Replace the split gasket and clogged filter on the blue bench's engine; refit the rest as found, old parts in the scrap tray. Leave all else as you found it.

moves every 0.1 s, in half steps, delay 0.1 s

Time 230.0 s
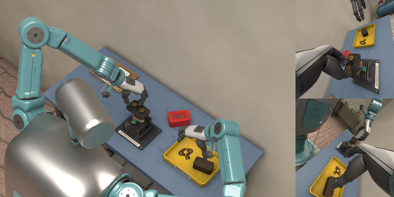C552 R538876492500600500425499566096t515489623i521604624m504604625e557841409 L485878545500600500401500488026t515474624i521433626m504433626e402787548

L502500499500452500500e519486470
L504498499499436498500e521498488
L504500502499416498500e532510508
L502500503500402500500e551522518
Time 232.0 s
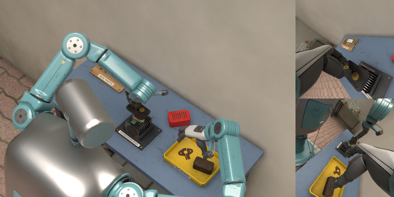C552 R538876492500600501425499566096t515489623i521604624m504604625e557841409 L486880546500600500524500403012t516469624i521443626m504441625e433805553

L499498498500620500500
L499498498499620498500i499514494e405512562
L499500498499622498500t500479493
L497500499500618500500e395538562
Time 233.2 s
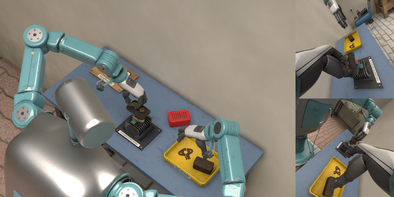C552 R538875492500600501425499566096t515489623i521604624m504604625e557841409 L485880544500600501411500545011t516468624i522443625m504441626e396833580

L498500504498602501500
L498500504498614501500
L498500504498620501500
L499502503501622502500e607512473
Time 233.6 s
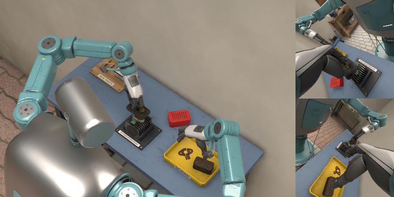C552 R538876492500600500425500566096t515489623i521604624m504604625e557841409 L484880545501600500470501595011t516468624i522442626m504441626e411845580

L501502504501622502500t498480493i498515494e608492463
L501500504501622502500
L501500502501622502500e595466448
L501500502501622502500e579434442
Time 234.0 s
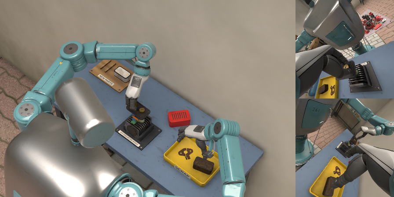C552 R538876492500600500425500566096t515489623i521604624m504604625e557841409 L484881546501600499555500584011t516468624i522443625m504441626e432842571

L503500501503622501500e564408435
L503500501503620501500e552410434
L503500501504620502500e532424440
L503500501502604503500t499487496i499508497m501505498e521450457
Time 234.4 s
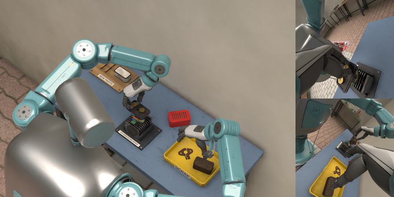C552 R538876492500600500425500566096t515489623i521604624m504604625e557841409 L485881546501600500599499511011t516469624i522443625m504441625e442825559

L502500499501562502500t500498500i500501500m500501500
L500498500500524500500t500501500i500499500m500499500
L500498500502502499500t500501500i500498500m500498500
L500496500503490501500t499501500i500498500m500498500
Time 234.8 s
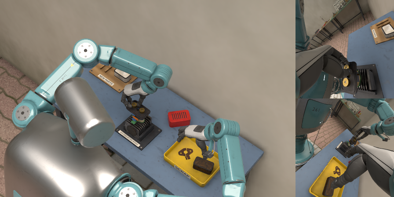C552 R538876492500600500425500566096t515489623i521604624m504604625e557841409 L485880546500600500599500483015t516471625i522442626m504440626e443822556

L500490500501476502500t499502500i500497500m500497500e499498498
L500490500500472500500t499506499i500491499m500493499e499496498
L500494500500482500500e497496499
Lt500502500i499494500m500496500
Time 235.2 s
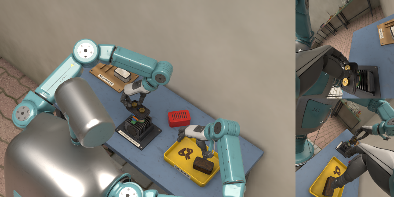C552 R538876492500600500425499566096t515489623i521604624m504604625e557841409 L485879546500600500600500498023t515474624i522436625m504435625e443821556

Lt500499500
hold
Li500501500
L500498500500474500500
L497494499502426499500e487502513
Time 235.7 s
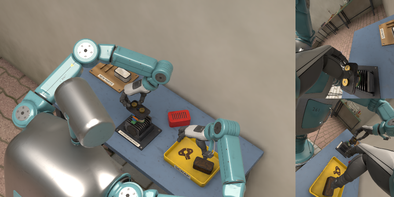C552 R538876492500600500425499566096t515489623i521604624m504604625e557841409 L485879546500600500600500501027t515474624i521432625m504433626e443821556

L497494499502392499500
L497494499500382500500
L499498498497380499500
L499500498500380500500e421520561
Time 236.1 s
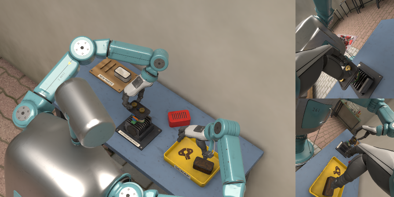C552 R538876492500600501425499566096t515489623i521604624m504604625e557841409 L484878546500600501571499570027t515474624i521433625m504433626e434823564

Re501504502 L499500498500380500500e407538566
L501500497499380498500
L501498497499380498500
L501498497500380500500e396472517
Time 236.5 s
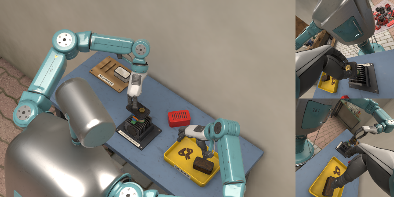C552 R538876492500600501425499566096t515489623i521604624m504604625e557842409 L485878545500600501491499600027t515474624i521433625m504433626e414826575

L502500499500382500500
L502500499501384497500e420434482
L501500497501390497500e445406458
L502500496501398497500
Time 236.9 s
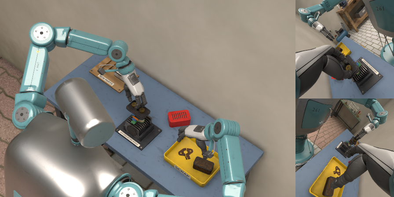C552 R538876492500600500425499566096t515489623i521604624m504604625e557841409 L485878545499600500419499558026t515474624i521433625m504433626e397813572

L502500496499406498500e513360387
L502498499499422498500
L501498504500440500500e533418398
L499500503500452500500e523460441
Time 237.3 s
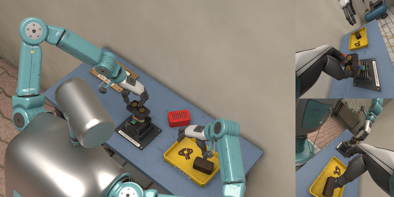C552 R538876492500600500425499566096t515489623i521604624m504604625e557842409 L485878545500600500400500500026t515474624i521433625m504433626e402788549

L499500503500456500500e519474456
L503498501500456500500e519480460
L502500499500442500500e522490475
L503500501499420498500e528502495
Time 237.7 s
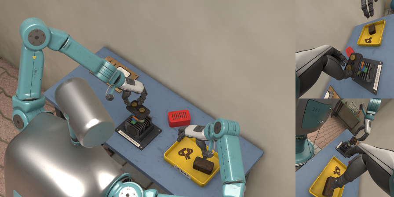C552 R538876492500600500425500566096t515489623i521604624m504604625e557842409 L485878545499600500404499472026t515474624i521433625m504433626e405785543

L504500502499404498500e544516511
L504500502499390498500e562532523
L502500503500382500500e579548531
L499500503500380500500e588564537
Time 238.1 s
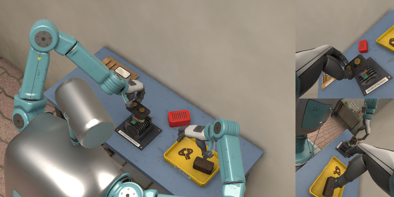C552 R538876492500600500425500566096t515489623i521604624m504604625e557842409 L486878545501600499452500412026t515474624i521433625m504433626e418791546

L497500502501380502500e590572533
L495504503501380502500
L497510502501380502500t500497500i500503500m500504500
L498514501500380500500t500496500i500505500m500506500
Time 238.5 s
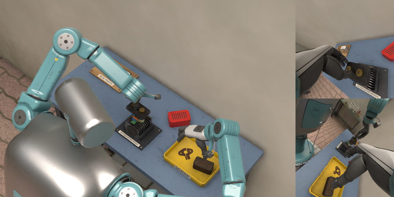C552 R538876492500600500425500566096t515489623i521604624m504604625e557841409 L485878546501600500537500407026t515474624i521433625m504433626e435802548

L498516501500392500500t500496500i500505500
L498510501500436500500t500496500i500505500m500506500e525530505
L498504501500482500500t500501500i500505500m500506500
L498500501500510500500i500505500m500506500
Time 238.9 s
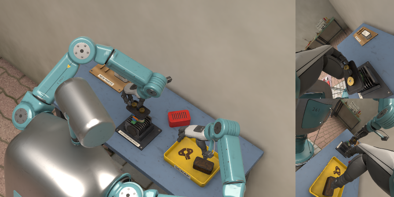C552 R538876492500600500425500566096t515489623i521604624m504604625e557841409 L485880546500600500584500445016t516471624i521439625m504439626e442808547

L500500500500530500500i500505500m500501499
L502500499500568500500i500506500
L502500499500602500500t500493499i500503499m500504499
L503500498500618500500t500485496i499508496m501507498
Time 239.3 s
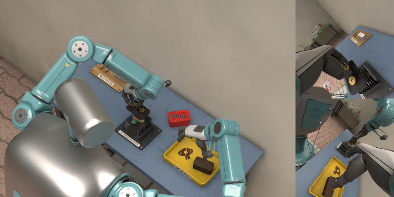C552 R538876492500600500425499566096t515489623i521604624m504604625e557841409 L485880546500600500560500420016t516473624i521442626m504441625e437805550

L503500498500622500500t501478493i499512494m501509497
L501500497500620500500i499513494
L501500497500620500500t500479493i499513495m500509496
L499500496499620498500e400522563
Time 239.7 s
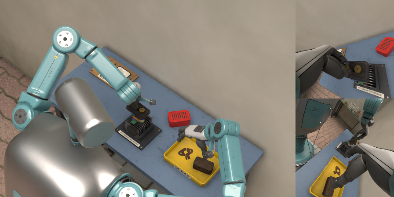C552 R538876492500600501425499566096t515489623i521604624m504604625e557841409 L486881546500600500476500403012t517470624i521443625m504443626e421805560

L498500497497618499500
L496500498498614501500e400544556
L496500498500608500500
L496500501500598500500
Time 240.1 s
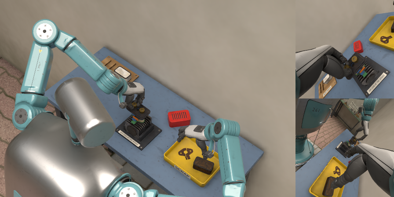C552 R538876492500600501425499566096t515489623i521604624m504604625e557841409 L486881545500600500411500455011t517469624i521442626m503443626e401813572

L496500501498588501500
L497500502498582501500
L497500502497582499500t499482494i499515494m501510495e489568527
L497500502498584501500e507598532
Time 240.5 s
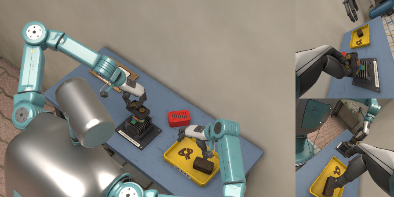C552 R538876492500600501425499566096t515489623i521604624m504604625e557842409 L485881545500600501402500519011t517469624i521442626m503442626e395824577

L497500502498588501500e532608526
L496500505498600504500
L496500505498610504500
L498500504497616502500
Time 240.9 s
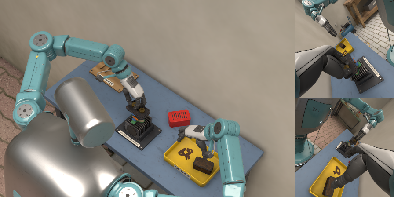C552 R538876492500600500425500566096t515489623i521604624m504604625e557841409 L485881545500600501429499570011t517469624i522442626m503443626e401839581

L496502505498620501500
L498502504499622503500e610500466
L499502506501622504500t496483494m502510495
L501500504502622503500e601472449
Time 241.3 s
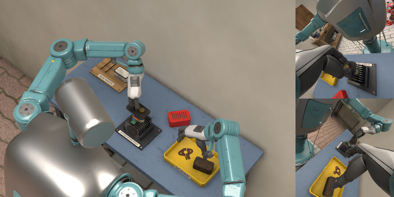C552 R538876492500600500425500566096t515489623i521604624m504604625e557842409 L484881545501600500518500598010t518468624i522442626m503443626e426844575

L501500504501622502500e583442444
L502500503501622502500e571420437
L502500503502622503500e553410432
L504500502502620503500e539420437
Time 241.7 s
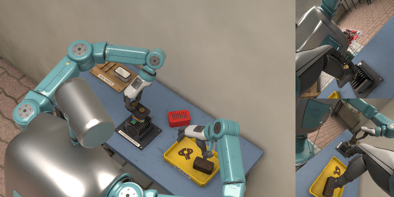C552 R538876492500600500425500566096t515489623i521604624m504604625e557842409 L484881546501600500582499557011t516469624i522443625m503442626e438834566

L504500502501612502500t499486496i499510496m501509496e525446454
L501500502501574502500t500495499i500503499m500503499
L500500500501532502500t501500500i500499500m500499500
L500498500500506500500t501500500i500498500m500498500
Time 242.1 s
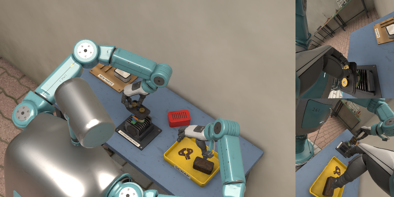C552 R538876492500600500425500566096t515489623i521604624m504604625e557842409 L485881546500600500599500484013t515470624i522443625m503442626e443822557

L500496500500494500500t500501499i500497500m500498500
L500492500500480500500t500502500i500497500m500498500e503490493
L500490500500470500500t500505499i500492500m500493499
L500492500500478500500t499505500i500492500m500492499
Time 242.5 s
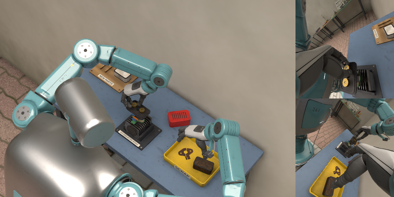C552 R538875492500600500425499566096t515489623i521604624m504604625e557841409 L485879546500600500600500492018t516472624i522440625m503439626e443821556

Lt499502500m501494500
Lt500499500i499497500
hold
Lt500498500
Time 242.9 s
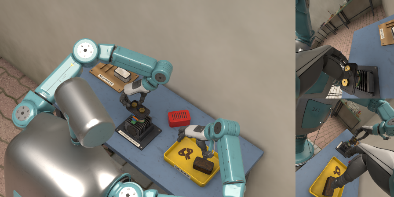C552 R538876492500600500425499566096t515489623i521604624m504604625e557841409 L485879546500600500600500499028t515475624i521433625m504432626e443821556

L500500500500488500500
L499496498500446500500
L499492498500404500500e482506520
L497494499500384500500e465500531
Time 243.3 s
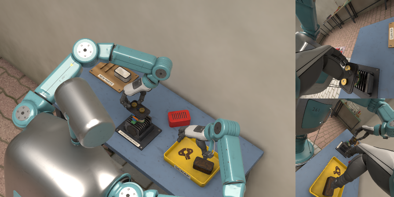C552 R538876492500600501425499566096t515489623i521604624m504604625e557842409 L485878546500600500594500535026t515474624i521432625m504432626e441822559

L499498498500380500500e445508547
L498498497500380500500e425518560
L498500497500380500500e410534566
L501500497499380498500e402536562
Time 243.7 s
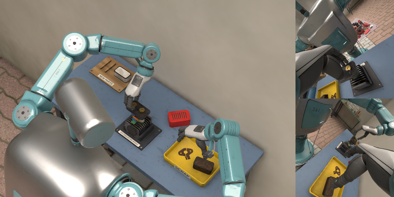C552 R538876492500600501425499566096t515489623i521604624m504604625e557842409 L484878545500600501533499594026t515474624i521432625m504432626e427825570

L502500499499380498500
Re499496498 L501498497499380498500e393480524
L501500497499380498500
L502500499499384498500e414444491
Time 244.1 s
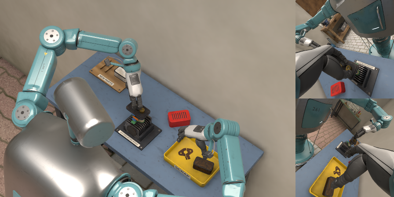C552 R538876492500600500425499566096t515489623i521604624m504604625e557841409 L485878545499600500448499585026t515473624i521432625m504432626e405824576

L501500497499390498500
L501498497502398499500e462400448
L504498495500404500500e497372413
L503500498499414498500
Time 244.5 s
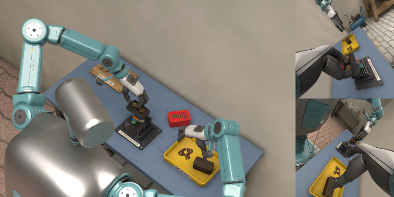C552 R538876492500600500425500566096t515489623i521604624m504604625e557841409 L485878545499600500403499526026t515473624i521432625m504432626e397803565

L501500502499434498500
L499498503499448498500e530430409
L499498503500454500500e524460440
L500500500500454500500e522474454
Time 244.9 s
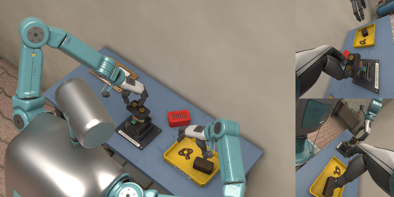C552 R538876492500600500425500566096t515489623i521604624m504604625e557841409 L485878545500600500401500484026t515473624i521432625m504432626e403786546

L502500499500452500500e520484465
L504500499500434500500e525496483
L504500502500414500500e534510504
L504500502499398498500e551522518
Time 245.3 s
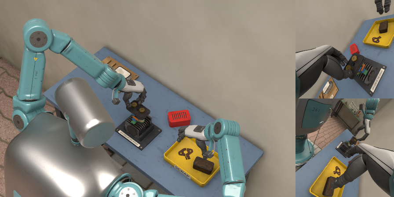C552 R538876492500600500425500566096t515489623i521604624m504604625e557841409 L485878545499600500415499448026t515473624i521432625m504432626e407784542

L502500503501386497500e570536528
L499500503502380499500e583552533
L499500503500380500500e589572539
L498502504498380501500e586570524
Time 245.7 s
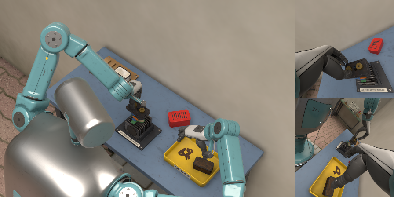C552 R538876492500600500425500566096t515489623i521604624m504604625e557841409 L486878545501600500491500400026t515473624i521432625m504432626e425796549

L495506503499380503500
L496510501501380502500t500496500i500504500m500506499
L498514501500380500500
L498514501500408500500i500505500m500505500
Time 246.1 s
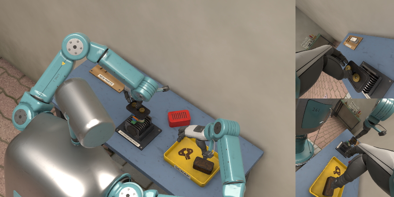C552 R538876492500600501425500566096t515489623i521604624m504604625e557841409 L485879546500600500563500423022t515472624i521434625m504435625e437803547

L498508501501456502500t500501500i500505500m500504500
L500502500501496502500i500505500m500504500
L500502500500516500500t500501500i500505500m500505500
L501502502499544498500i500505500m500505500
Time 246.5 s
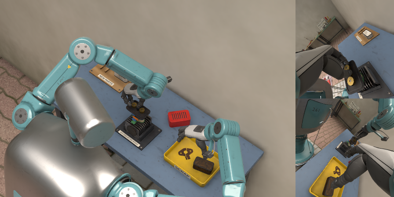C552 R538876492500600501425500566096t515489623i521604624m504604625e557841409 L485880546499600500582501443017t515472624i521440625m504440625e442807546

L503500501499582498500t500496499i500502499m500500499
L503500498500610500500t501487497i500506497m500502498e456488532
L502500496500618500500t501480494i499510495m500504497
L502500499500618500500t501481494i499512495m500506497
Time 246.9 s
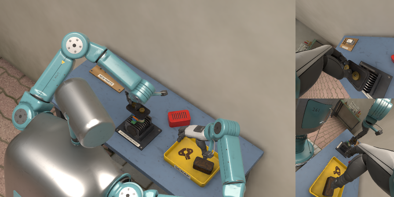C552 R538876492500600501425499566096t515489623i521604624m504604625e557841409 L486881546500600500523500403013t516469624i521441625m504441625e433805553

L501498497500618500500t501482494i499513495m501507497e418494551
L499498498500618500500
L499500498499618498500t500482494e398524564
L499500498499616498500
